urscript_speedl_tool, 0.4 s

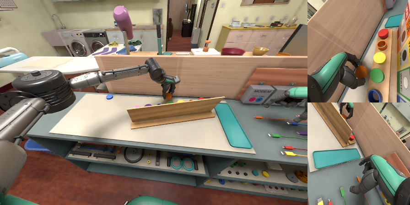R 506 326 277, 0 100 0, -54 -1 84, 52, tips 15 1 124, 15 93 126, 6 44 74, -10 40 66, -22 40 59. L 69 373 466, -1 100 1, -65 0 -76, 39, tips 15 -19 124, 24 -73 125, 7 -73 125, -10 -42 56, -22 -42 51. Base. Head 12 34. Camera 465, -2 68 73, 100 3 0

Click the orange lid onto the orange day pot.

speedl(in_tool([0.000, 0.000, 0.000, 0.00, 0.00, 0.00]), a=5) # right
rq_move(118) # right
set_thumb([0.000, 0.000, 0.000]) # right
set_index([0.000, 0.000, 0.000]) # right
set_middle([0.000, 0.000, 0.000]) # right
set_ring([0.000, 0.000, 0.000]) # right
set_little([0.000, 0.000, 0.000]) # right
speedl(in_tool([0.192, -0.124, -0.002, 0.02, 0.01, 0.18]), a=5) # left
rq_move(190) # left
set_thumb([0.000, 0.000, 0.000]) # left
set_index([0.000, 0.000, 0.000]) # left
set_middle([0.000, 0.000, 0.000]) # left
set_ring([0.000, 0.000, 0.000]) # left
set_little([0.000, 0.000, 0.000]) # left
set_base([0.000, 0.000, 0.000])
set_head([0.00, 0.00])
